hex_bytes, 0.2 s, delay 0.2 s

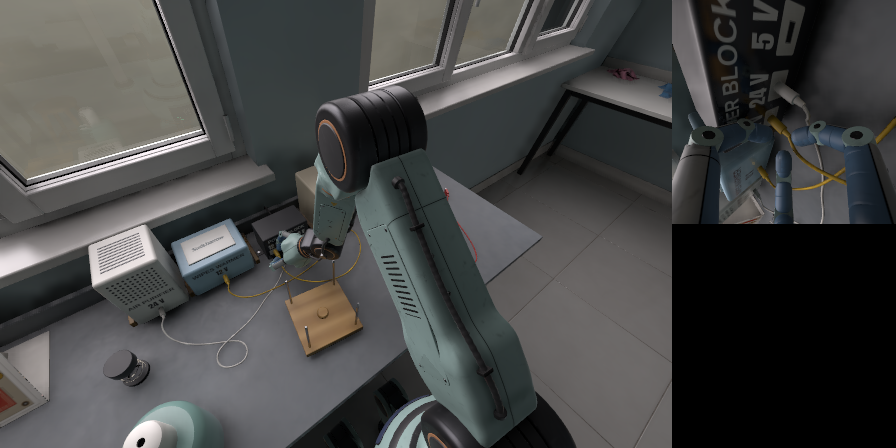R -166 676 490, -60 73 34, 23 56 -79, 24, tips 0 -23 135, 16 9 132, -16 9 132. Base. Camera 720, 0 74 68, 100 0 0

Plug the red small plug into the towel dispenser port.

8857576977A68A56DDDA18008157FD800800800800800800800800800
